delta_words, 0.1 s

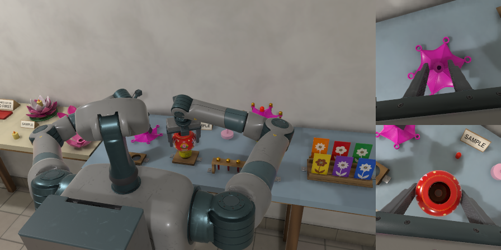R -84 835 1124, -6 91 42, 99 0 15, 102. L -283 890 1315, 17 90 41, 92 0 -39, 48. Base. Camera 928, -5 56 83, 100 8 0

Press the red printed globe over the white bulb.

R down 4 tipaway 0 close 10 L right 0 B500500500
